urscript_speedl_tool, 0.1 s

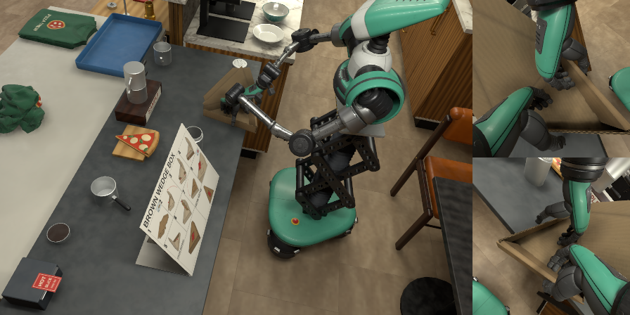R 197 1191 1271, 23 97 1, -97 23 -8, 26, tips 15 30 124, 21 70 125, 4 70 125, -12 66 121, -27 68 109. L 103 1192 1214, 0 99 -16, 9 -16 -98, 71, tips 15 -4 124, 21 -90 125, 4 -90 125, -12 -90 122, -28 -92 108. Base. Camera 2096, 8 77 63, 99 -10 0

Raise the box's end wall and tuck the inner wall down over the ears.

speedl(in_tool([0.006, -0.014, 0.004, 0.00, 0.00, 0.00]), a=5) # right
rq_move(230) # right
set_thumb([0.000, 0.012, -0.002]) # right
set_index([0.000, 0.000, 0.000]) # right
set_middle([0.000, 0.000, 0.000]) # right
set_ring([0.000, 0.000, 0.000]) # right
set_little([0.000, 0.000, 0.000]) # right
speedl(in_tool([0.000, 0.000, 0.000, 0.00, 0.00, 0.00]), a=5) # left
rq_move(68) # left
set_thumb([0.000, 0.000, 0.000]) # left
set_index([0.000, 0.000, 0.000]) # left
set_middle([0.000, 0.000, 0.000]) # left
set_ring([0.000, 0.000, 0.000]) # left
set_little([0.000, 0.000, 0.000]) # left
set_base([0.000, 0.000, 0.00])
